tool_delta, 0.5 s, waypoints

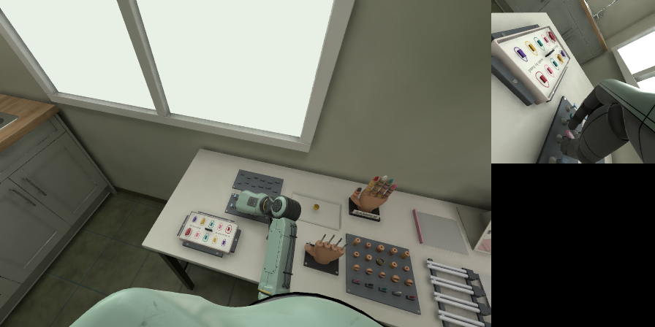R 12 803 457, 5 92 39, -93 -10 35, 8, tips 19 37 149, 21 75 150, 8 53 89, -13 48 80. Base. Head 41 49. Camera 847, 0 75 66, 100 0 0

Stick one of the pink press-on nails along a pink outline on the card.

R500500500500500500492t500507500i500495500m500500500r500500500 B500500500 E499500
